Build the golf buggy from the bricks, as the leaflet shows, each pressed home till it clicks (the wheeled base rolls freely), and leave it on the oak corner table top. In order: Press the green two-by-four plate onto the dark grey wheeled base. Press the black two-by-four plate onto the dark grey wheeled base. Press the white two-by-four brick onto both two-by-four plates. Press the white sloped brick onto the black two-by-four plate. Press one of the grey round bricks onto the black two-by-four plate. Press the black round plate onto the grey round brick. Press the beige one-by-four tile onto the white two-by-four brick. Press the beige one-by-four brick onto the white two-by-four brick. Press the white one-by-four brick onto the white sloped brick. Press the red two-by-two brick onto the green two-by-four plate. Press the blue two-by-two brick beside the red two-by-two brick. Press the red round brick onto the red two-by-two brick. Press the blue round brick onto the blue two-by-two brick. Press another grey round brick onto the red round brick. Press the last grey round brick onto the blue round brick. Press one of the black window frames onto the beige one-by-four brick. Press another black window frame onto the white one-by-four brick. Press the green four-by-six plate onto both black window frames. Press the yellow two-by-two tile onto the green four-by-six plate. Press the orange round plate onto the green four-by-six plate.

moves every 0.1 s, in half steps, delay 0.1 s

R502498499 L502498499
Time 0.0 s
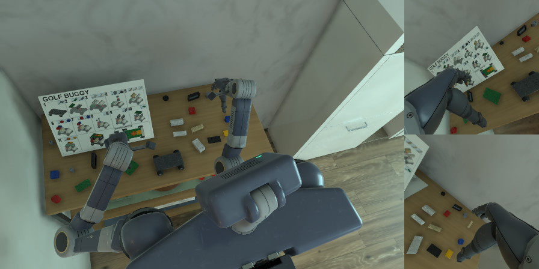C562 R536745425500600500465500594096t515488623i521606624m504606625r487607622l472604602e546751350 L448748361500600500535500406096t515512623i521394624m504394625r487393622l472396602e422740282

Lm500502500
Li498500500m500519499r500511501l500502501
Li496500500m500544485r500542494l502524507
Li495500500m501555462r502564467l506554496
R503500497 Lm502542456r503552448l507561468
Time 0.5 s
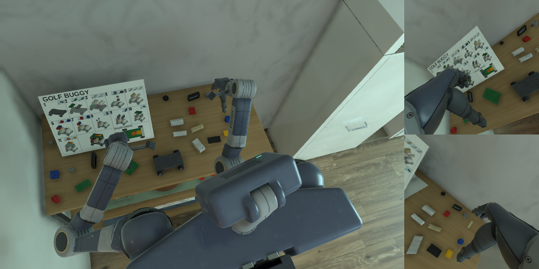C562 R536745425500600500465500594096t515488623i521606624m504606625r487607622l472604602e546751351 L448748361500600500535500406081t515512623i517394624m504438610r488436614l474422609e422740282

Li498500500m502518468r502524456l504538454
Ll502512463
Lm501501494r500500495l500500483
Lt500499500i500501500m500500496r500499495l501500494
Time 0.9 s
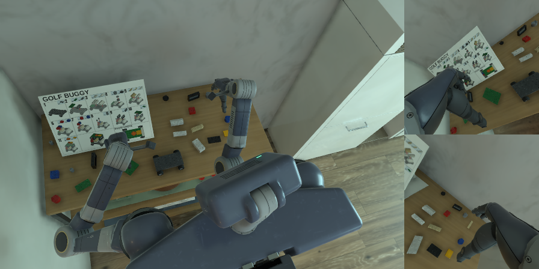C562 R536745424500600500465500594096t515488623i521606624m504606625r487607622l472604602e546751350 L448748361500600500535500406072t515512623i516395624m506456578r490460570l479461562e422740282

L487500494500498500500t500491501i500509501
L465502488500494500500t500487501i500512501
L437510482500490500500t500486499i499515495r500500499
L411518477500486500500t500488493i500514489e511512442
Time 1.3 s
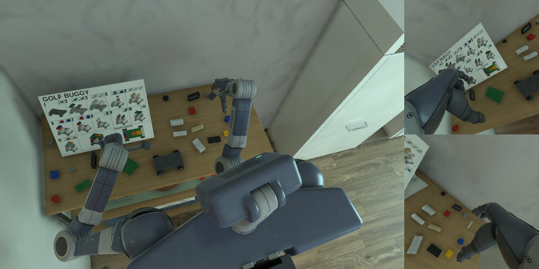C562 R537745425500600500465500594096t515488623i521606624m504606625r487607622l472604602e546751350 L440749359500600500539499408052t515500624i515408624m506456575r490460566l479461559e423742276

L397530474501484502500t500487486i501514483e517516435
L395544475501482502500t500489485i501511488e526520440
L400558475500484500500t501488489i501510494e533524448
L409568476500486500500t501488494i501510498e537526457
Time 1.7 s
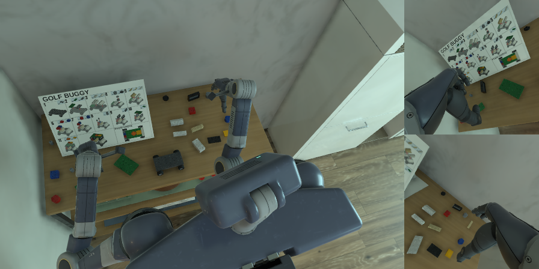C562 R536745424500600500465500594096t515488623i521606624m504606625r487607622l472604602e546751350 L417759354501600500550499413029t516484609i516425608m506456575r490460566l479461559e428746263

R502500499 L418582478501486502500i500506500e539530468
L429592483501488502500t501491499i501505500e541530478
L443600486501490502500t500501500i500501500e542530486
L456608487501492502500t500500499i501505498m500500498r500500498l500499499e542530492
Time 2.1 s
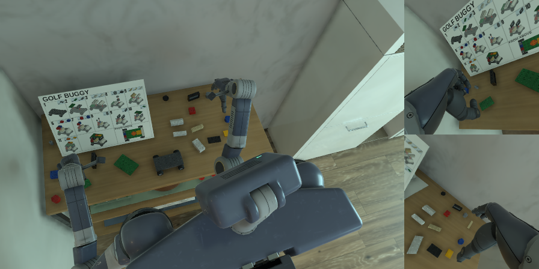C562 R536745424500600500465500594096t515488623i521606624m504606625r487607622l472604602e546751350 L400780350501600500558499418014t517474606i517432608m506456575r490460566l479461559e437752257

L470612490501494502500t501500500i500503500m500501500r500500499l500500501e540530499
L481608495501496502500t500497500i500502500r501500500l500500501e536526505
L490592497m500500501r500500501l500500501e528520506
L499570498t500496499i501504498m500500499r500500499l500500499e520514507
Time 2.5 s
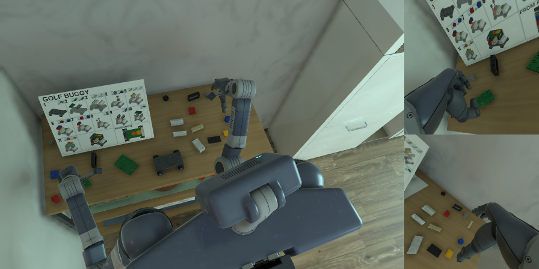C562 R536745424500600500465500594096t515488623i521606624m504606625r487607622l472604602e546751350 L395803348501600500560499420012t517473606i517435608m506457574r490460566l479461560e445758257

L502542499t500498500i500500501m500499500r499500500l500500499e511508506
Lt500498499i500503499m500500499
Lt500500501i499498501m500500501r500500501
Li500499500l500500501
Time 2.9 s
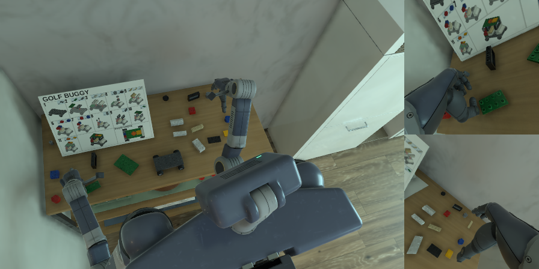C562 R536745424500600500465500594096t515488623i521606624m504606625r487607622l472604602e546751350 L394809348500600500560500420009t517471606i518436607m506457574r490460566l478461559e446759258

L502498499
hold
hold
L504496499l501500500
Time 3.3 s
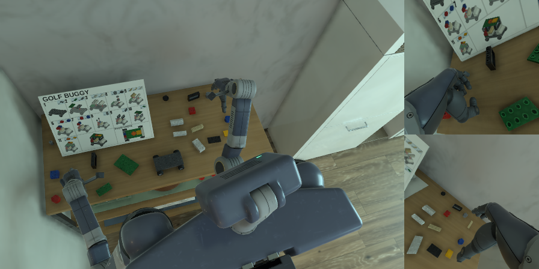C562 R536745424500600500465500594096t515488623i521606624m504606625r487607622l472604602e546751350 L394809348500600500560500420010t517471607i518435608m506457575r490460566l478461560e446759258

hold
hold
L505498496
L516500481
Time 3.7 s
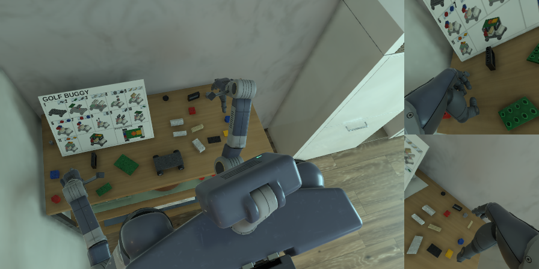C562 R536745424500600500465500594096t515488623i521606624m504606625r487607622l472604602e546751350 L395809348500600500560500420010t517471607i518435608m506457575r490460566l479461560e447759258

L525500466500498500500
L529498465
L528494472e504488462
L525494475501500502500e443444432
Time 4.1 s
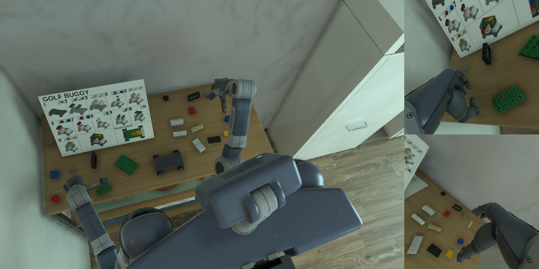C562 R536745424500600500465500594096t515488623i521606624m504606625r487607622l472604602e546751350 L400809342500600500561500421010t517471607i518435608m506457575r490460566l479461560e455762255

L525500471e403404422
L528504467499498498500e417408442
L542500481e461448472
L561498502499496498500e489486494
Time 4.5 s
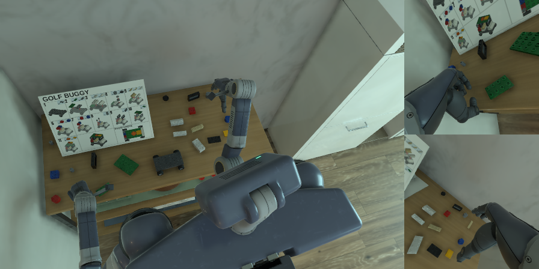C562 R536745424500600500465500594096t515488623i521606624m504606625r487607622l472604602e546751350 L407809336499600500562501421010t517471607i518435608m506457575r490460566l479461560e439744239

L553498520e486500514
L529500536499498498500e472498533
L509500529e473496530
Le488498513
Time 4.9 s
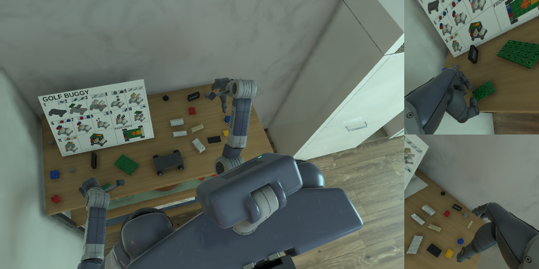C562 R536745425500600500466500594096t515488623i521606624m504606625r487607622l472604602e546751350 L414809342500600500563500423010t517471607i518435608m506457575r490460566l479461560e435743243

L502498499
hold
hold
hold
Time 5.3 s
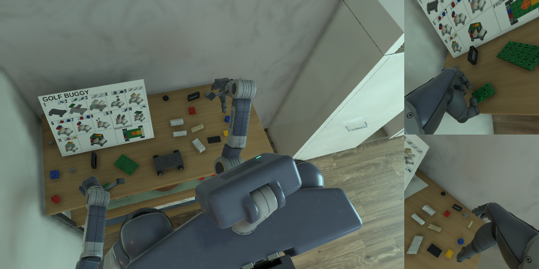C562 R536745424500600500465500594096t515488623i521606624m504606625r487607622l472604602e546751350 L414809342500600500563500423010t517471607i518435608m506457575r490460566l479461560e435743243

L513500510e490498513
L521500520501498502500e480494521
L516498513
hold
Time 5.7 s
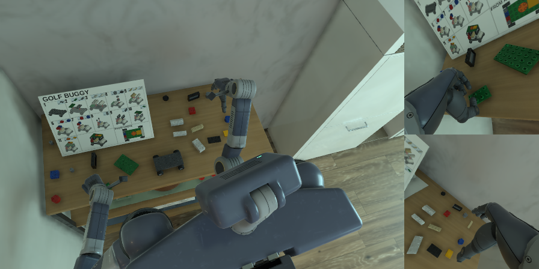C562 R536745425500600500465500594096t515488623i521606624m504606625r487607622l472604602e546751350 L417809345500600500564500423010t517471607i518435608m506457575r490460566l479461560e432743246

hold
hold
hold
L502512499
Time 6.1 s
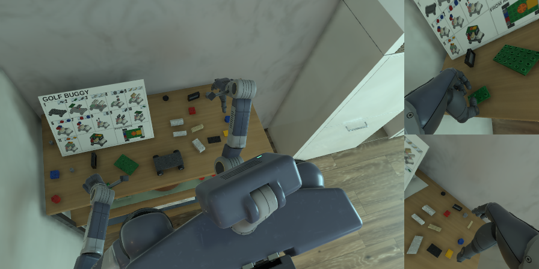C562 R536745424500600500465500594096t515488623i521606624m504606625r487607622l472604602e546751350 L417809345500600500564500423010t517471607i518435608m506457575r490460566l479461560e432743246

L502526499
L502524499
L501514497
L501508497
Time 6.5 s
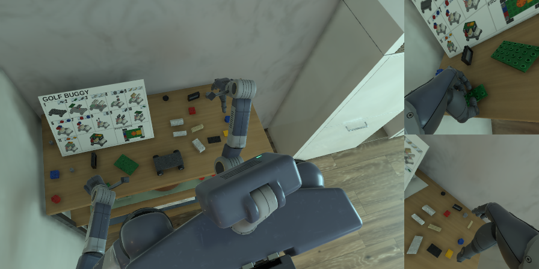C562 R536745425500600500465500594096t515488623i521606624m504606625r487607622l472604602e546751350 L417813345500600500564500423010t517471607i518435608m506457575r490460566l479461560e434744247

L502506499
L502506499t501501501
hold
hold
L500498500t501502502
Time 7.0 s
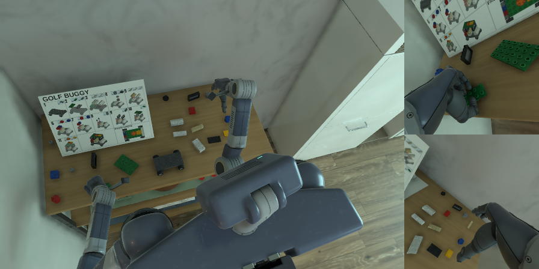C562 R536745424500600500465500594096t515488623i521606624m504606625r487607622l472604602e546751350 L417814345500600500564500423009t517470605i518435608m506457575r490460566l479461560e434745247

L502494499
L502494499
hold
hold
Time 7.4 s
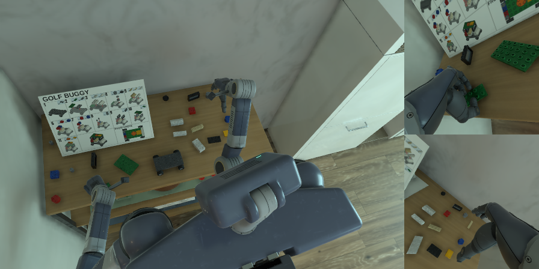C562 R536745425500600500465500594096t515488623i521606624m504606625r487607622l472604602e546751350 L417813345500600500564500423011t518472607i518435608m506457575r490460566l479461560e434745247

Lt500499499
Lt500495499i500504500
Lt500494499i501505500
L502500499
Lt500498500i501505500
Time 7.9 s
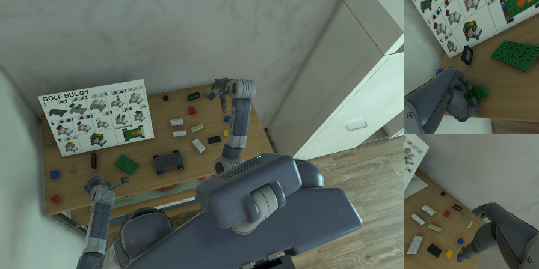C562 R536745424500600500465500594096t515488623i521606624m504606625r487607622l472604602e546751350 L417813345500600500564500423005t518468606i518439608m506457575r490460566l479461560e434745247

Lt500499500i500505500
Lt500499500i500505500
Lt500498500i500505500
Lt500497500i501505500
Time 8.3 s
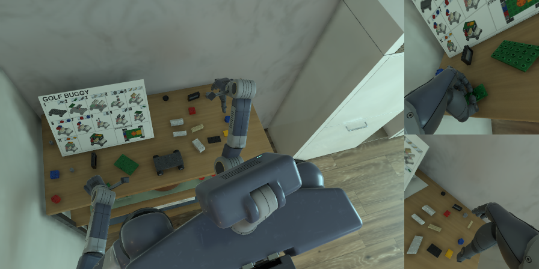C562 R536745424500600500465500594096t515488623i521606624m504606625r487607622l472604602e546751350 L417813345500600500564500423000t518466606i519444608m506457575r490460566l479461560e434745247

Lt500497500
Lt500496500
hold
Lt500496500i500501500
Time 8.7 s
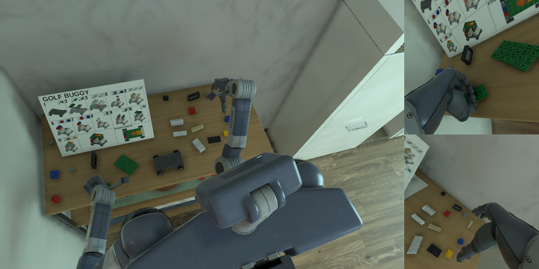C562 R536745424500600500465500594096t515488623i521606624m504606625r487607622l472604602e546751350 L417813345500600500564500423000t518463606i520448608m506457575r490460566l479461560e434745247

Lt500496500
Lt500498500
L502500499t500498498i500504498m500500498r500500499l500500499
Lm500500497r500500497l500500497
Lm500500497
Lm500500497r500500497l500500497
Lm500500497r500499498l500499498
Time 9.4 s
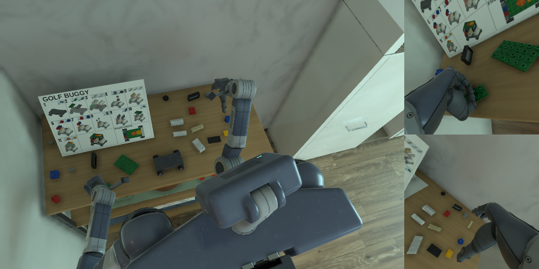C562 R536745424500600500465500594096t515488623i521606624m504606625r487607622l472604602e546751350 L417814345500600500564500423000t517461606i519449608m506457571r490460563l479461557e434745247

Lr500499498
L502500499r500499498
L502502499m500500499
Li500501499l500500499
Lt501496498i501503498
Lm500499498r500500499
Lr500499498l501499499
Lm500499498l501499498
L504500499
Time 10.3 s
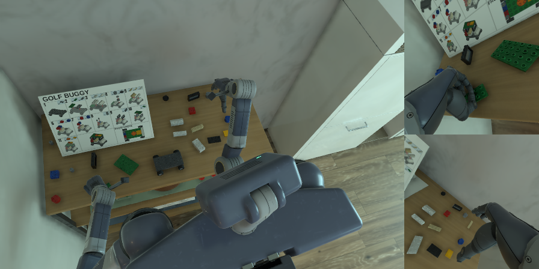C562 R536745424500600500465500594096t515488623i521606624m504606625r487607622l472604602e546751350 L417814345500600500564500423000t518460606i520450607m507456567r490458559l479459554e434745247

Li500503499m500500499
Lt500500499i499499500m500501501r500501501l500501501
L502498499t500506500i498491500m500501505r500500502l499500503
L501496497t500510500i498486500m500502505r500503504l500501504
L501492497t500510502i498487501m500502504r500501506
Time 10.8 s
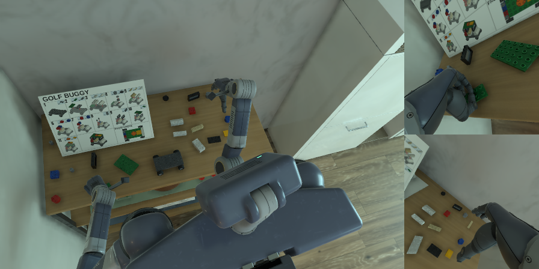C562 R536745424500600500465500594096t515488623i521606624m504606625r487607622l472604602e546751350 L417814345500600500564500423001t518465606i518442607m507457570r490459561l478459556e434745247

L502484499t500506501m500501503
L502478499m500499503l500500502
L502480499
L502484499
